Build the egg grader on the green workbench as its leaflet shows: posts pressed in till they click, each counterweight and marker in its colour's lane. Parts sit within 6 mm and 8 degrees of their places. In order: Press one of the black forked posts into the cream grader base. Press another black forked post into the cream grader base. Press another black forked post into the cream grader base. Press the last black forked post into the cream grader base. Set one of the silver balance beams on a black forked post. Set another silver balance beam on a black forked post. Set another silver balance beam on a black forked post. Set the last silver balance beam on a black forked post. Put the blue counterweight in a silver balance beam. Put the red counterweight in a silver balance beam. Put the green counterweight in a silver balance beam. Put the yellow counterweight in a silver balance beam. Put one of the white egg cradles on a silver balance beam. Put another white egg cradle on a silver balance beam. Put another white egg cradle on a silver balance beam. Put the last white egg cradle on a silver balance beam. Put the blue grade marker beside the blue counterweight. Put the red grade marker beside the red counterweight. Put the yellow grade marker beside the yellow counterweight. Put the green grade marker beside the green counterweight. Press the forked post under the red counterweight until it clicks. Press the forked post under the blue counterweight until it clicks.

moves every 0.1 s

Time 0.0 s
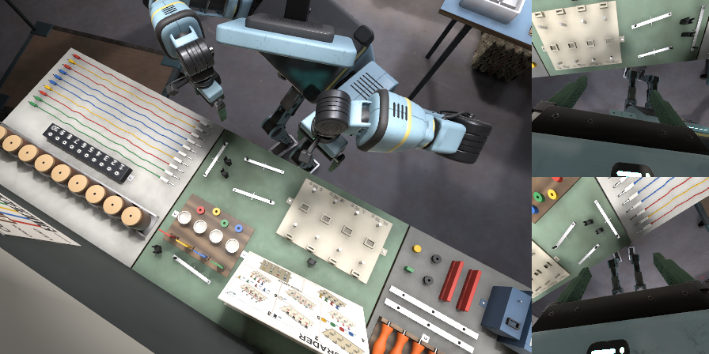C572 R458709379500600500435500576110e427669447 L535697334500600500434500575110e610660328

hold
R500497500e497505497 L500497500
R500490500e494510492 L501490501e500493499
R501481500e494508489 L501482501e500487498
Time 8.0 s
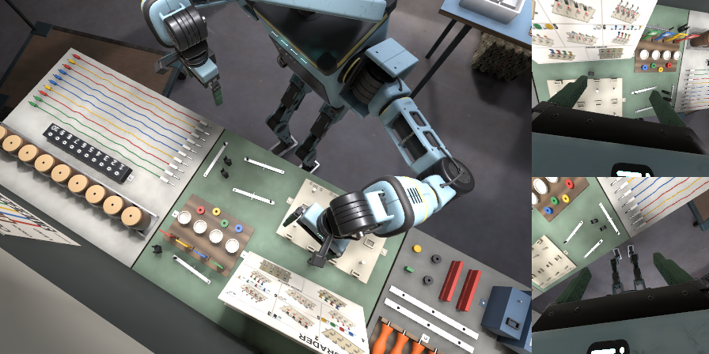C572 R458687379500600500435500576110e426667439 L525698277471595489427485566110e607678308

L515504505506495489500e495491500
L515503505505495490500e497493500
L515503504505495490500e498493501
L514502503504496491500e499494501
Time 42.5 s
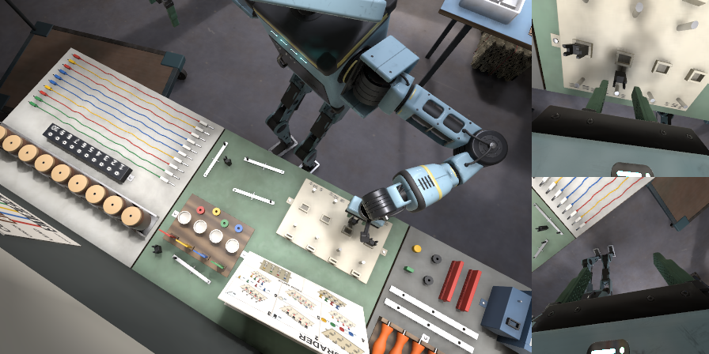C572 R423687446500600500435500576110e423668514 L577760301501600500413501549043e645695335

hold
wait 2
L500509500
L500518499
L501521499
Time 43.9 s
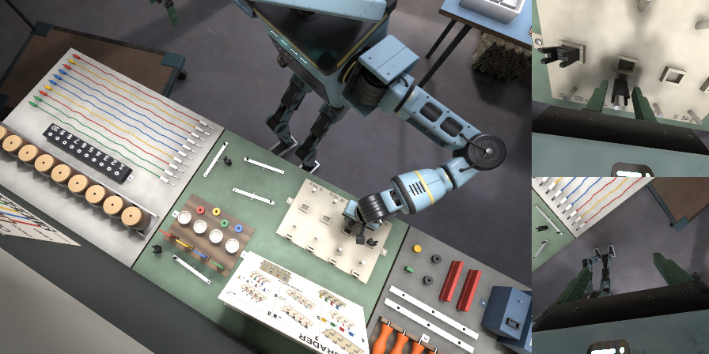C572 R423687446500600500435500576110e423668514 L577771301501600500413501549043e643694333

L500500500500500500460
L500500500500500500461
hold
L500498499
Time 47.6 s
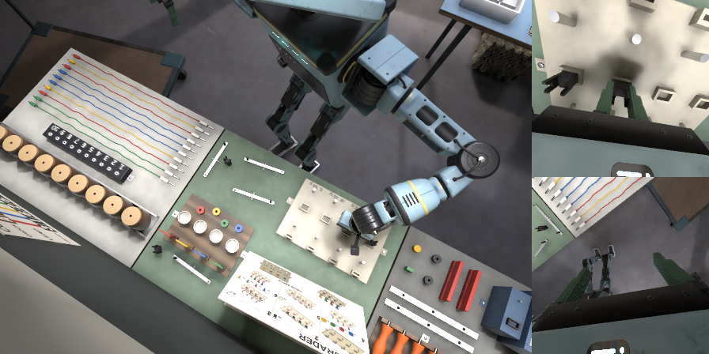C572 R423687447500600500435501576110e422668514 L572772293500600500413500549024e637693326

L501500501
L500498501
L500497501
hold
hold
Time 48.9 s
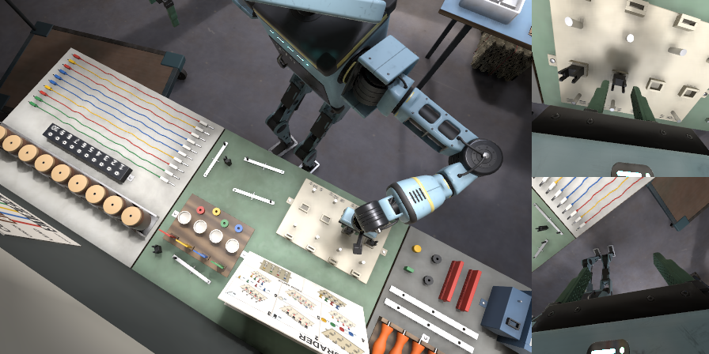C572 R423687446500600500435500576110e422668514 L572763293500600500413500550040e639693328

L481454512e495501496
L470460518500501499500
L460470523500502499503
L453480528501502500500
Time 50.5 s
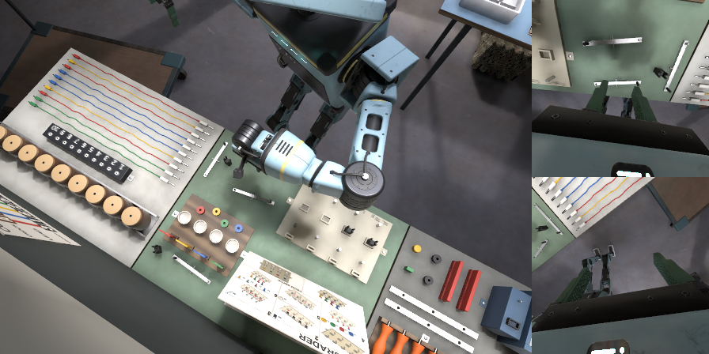C572 R423687446500600500435500576110e422668514 L488742344502600500420502560043e557678305

L449511530500502501500e444504520
L452519529500502501500e448508523
L459528524
L469536517
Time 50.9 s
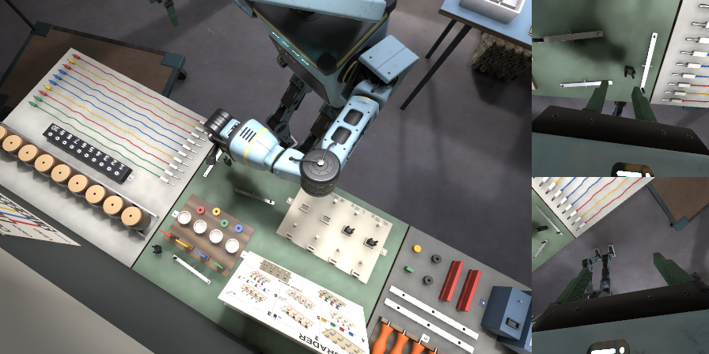C572 R423687446500600500435500576110e423668514 L470750355502600500421502562043e534682315

L482537509
L492532504
L497521501
L500509499
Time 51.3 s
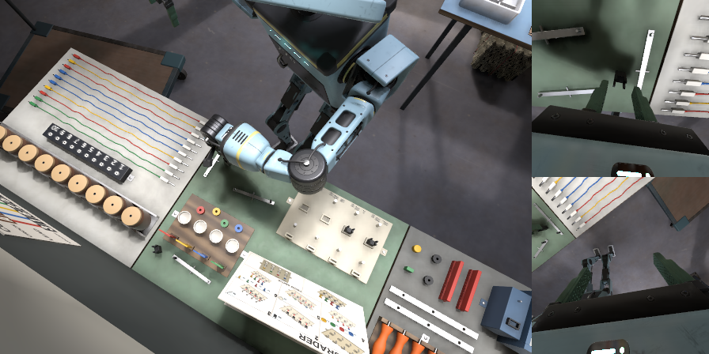C572 R423687446500600500435500576110e422668514 L465763358502600500421502562043e528691318

hold
hold
hold
hold
L500509499
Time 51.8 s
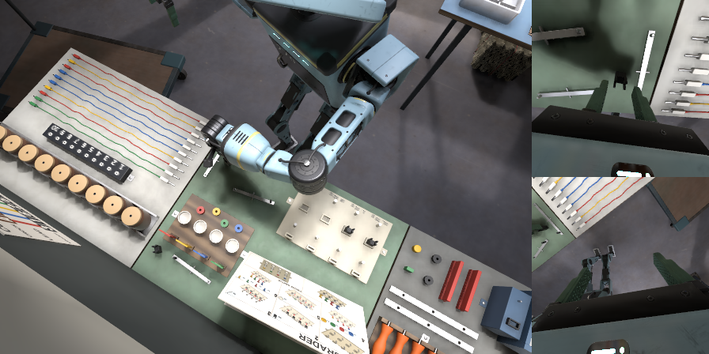C572 R423687446500600500435500576110e422668514 L465763358501600500421501562043e528691318

L500518499500499500500e498506502
L500522500
L500519500
L501516500
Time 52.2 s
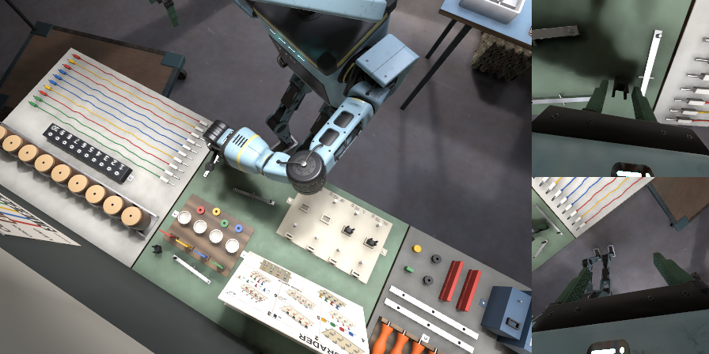C572 R423687446500600500435500576110e423668514 L465771358502600500421501561043e527695319

L500510500
L500506501
L500503500500500500460
L500501500500500500460
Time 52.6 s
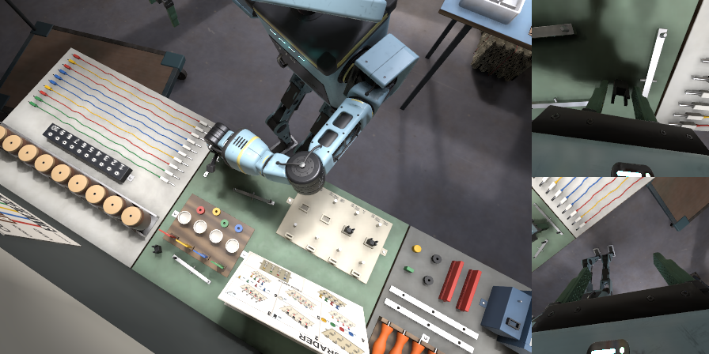C572 R423687446500600500435500576110e423668514 L465774358501600500421501561043e527696319

L500500500500500500460
L500500500500500500471
hold
hold
L500498500
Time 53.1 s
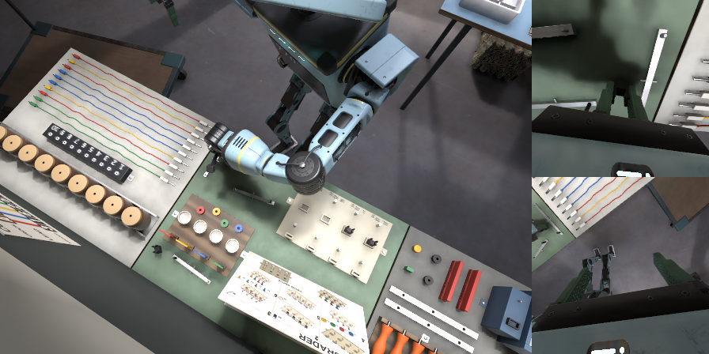C572 R423687446500600500435500576110e423668514 L465775358501600500421501561024e527696319

L503488498
L508477495
L520472488500499500500
L533473480e533480478
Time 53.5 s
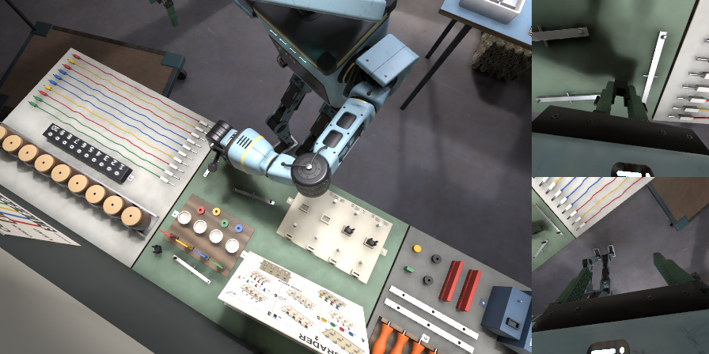C572 R423687446500600500435501576110e423668514 L467768356501600500421501561024e532692316

L543479473500498500500e544482475
L549486470500498500500e552488476
L552490468500497500500e557492479
L553494468500497499500e560495483
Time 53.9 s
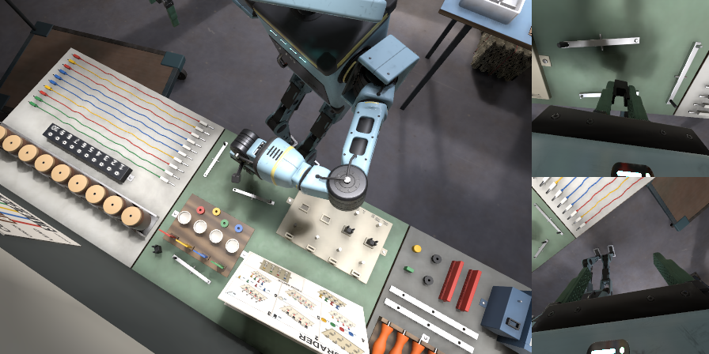C572 R423687446500600500435501576110e423668514 L489759343500600500419500558024e554686305

L554497467500497499500e564498487
L553498467500497499500e563500493
L553500467500497499500e566502498
L553500467500497500500e567503504
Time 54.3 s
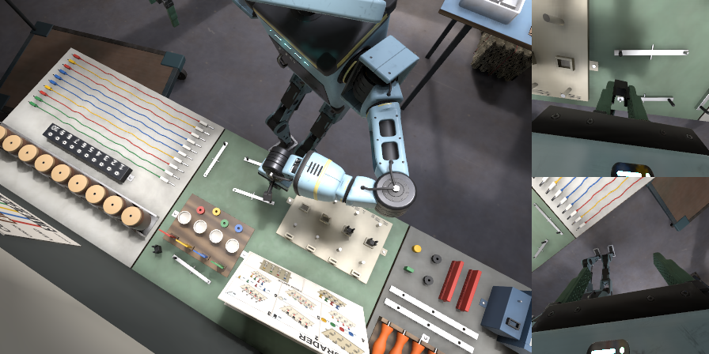C572 R423687446500600500435501576110e423668514 L512758328501600500416501555024e582686302

L554502468500497500500e566504510
L553502468500497499500
L553503467
L552506468500498499500
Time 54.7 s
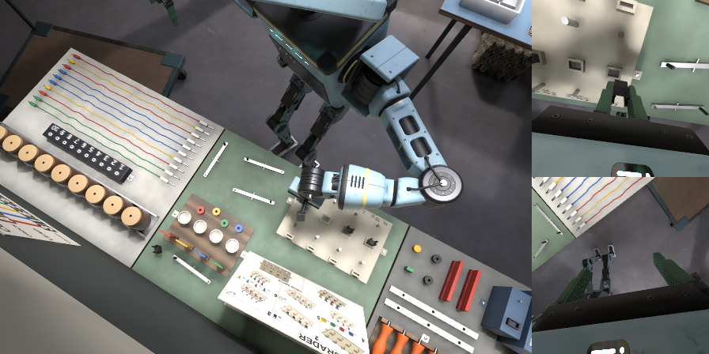C572 R423687446500600500435501576110e423668514 L533759316501600500414500551024e611688308

L547507471499498500500
L540509476
L527513484
L514515491
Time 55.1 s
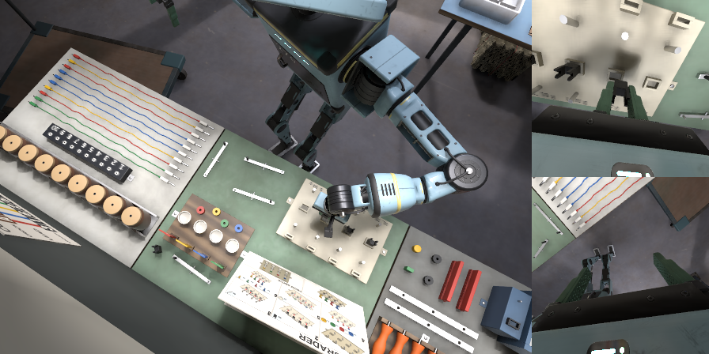C572 R423687446500600500435500576110e423668514 L553763304500600500413500550024e627691317

L505510496
L501504499
L500500500
hold
L500500500
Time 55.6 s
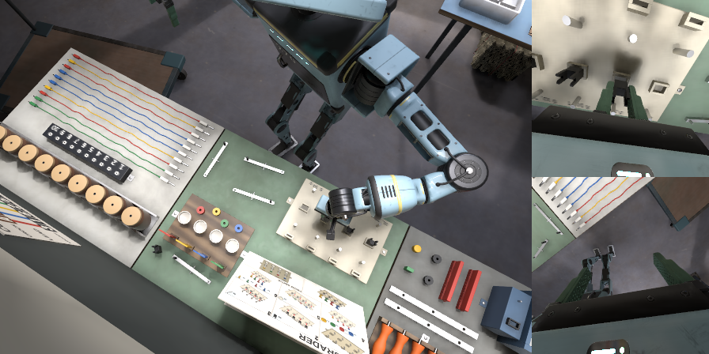C572 R423687446500600500435500576110e423668514 L554766303501600500413501550024e627691317

L500503499
L500506499500499499500
L500508500
L500509500
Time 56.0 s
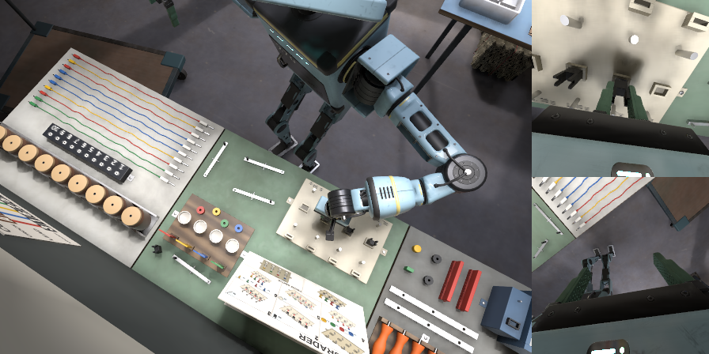C572 R423687446500600500435500576110e423668514 L554768303502600500413501549024e626692317

L500509500
L500509500
L500509500
L500509500
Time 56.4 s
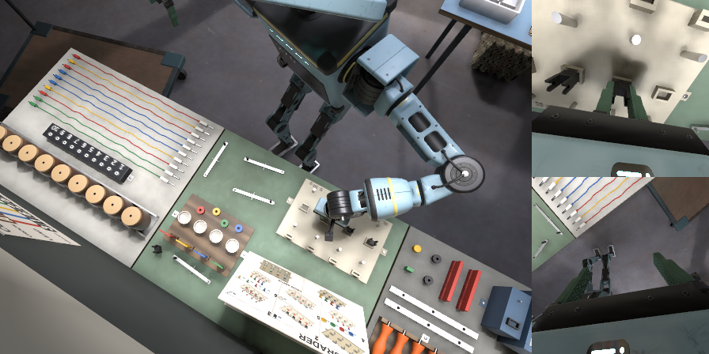C572 R423687446500600500435500576110e423668514 L554771303501600500413501549024e625692316

L500512500
L501515500
hold
hold
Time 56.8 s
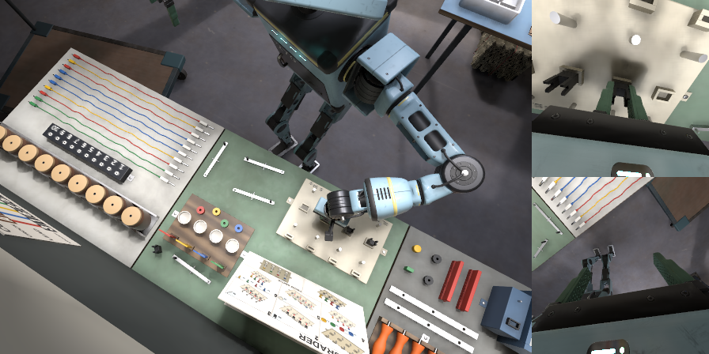C572 R423687447500600499435501576110e423668514 L554772303501600499413501549024e625692316

hold
hold
L501509500
L501504501
L501500501
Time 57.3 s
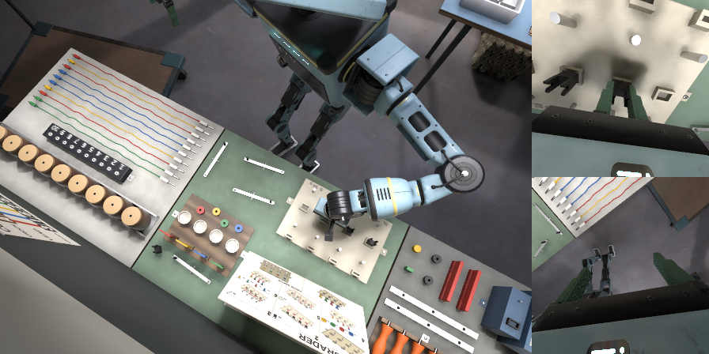C572 R423687447500600500435501576110e423668514 L554772303501600500413501549024e625692316

L500498501
L500497501
hold
hold
L500497501500500500516
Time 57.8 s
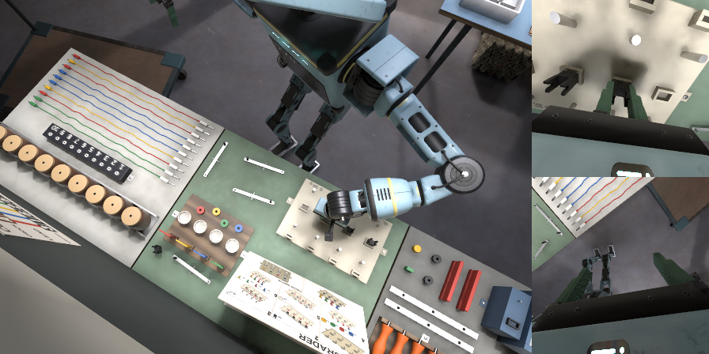C572 R423687446500600500435500576110e423668514 L554772303501600500413501549024e625692316

hold
L501498500
L501500500501500499500
L500499499
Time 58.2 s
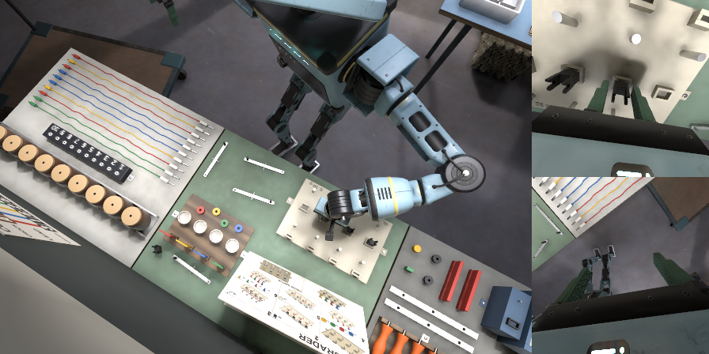C572 R423687446500600500435500576110e423668514 L554771303501600500413501549040e626692316

L500492500
L500484500
L500476500
L500473500
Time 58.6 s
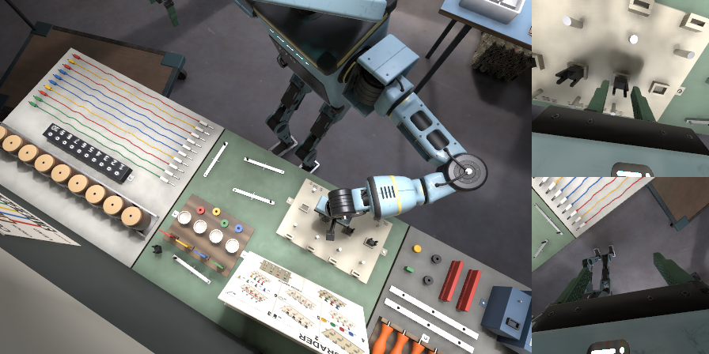C572 R423687446500600500435500576110e423668514 L554764303501600500413501549040e627691317

L500476500
L500483500
L500491500
hold
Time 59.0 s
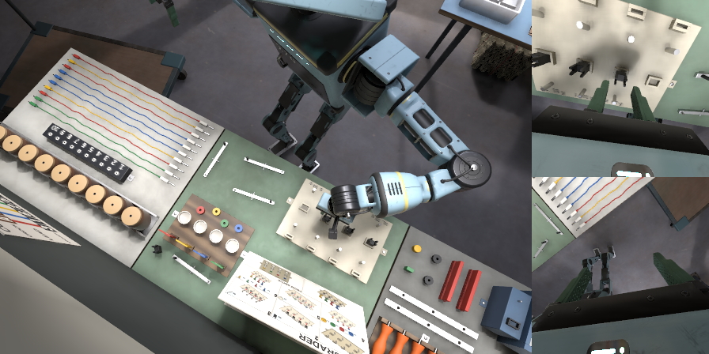C572 R423687446500600500435500576110e423668514 L554757303502600500413501549040e628691318

hold
hold
B501499500
B504495502
B509490504
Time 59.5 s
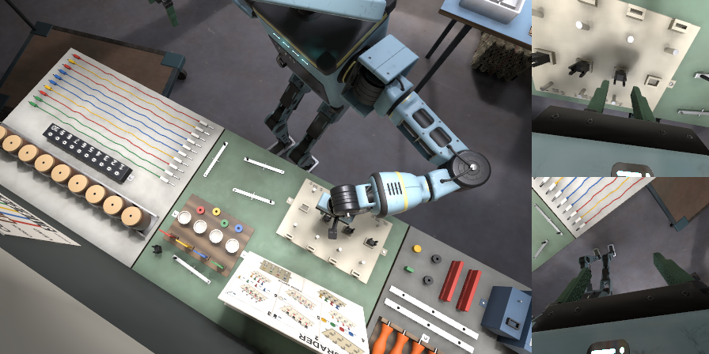C572 R422687446500600500434500575110e421668514 L553757303501600500413501549040e627691318

B515485507
B520481509
B524477510
B527473511
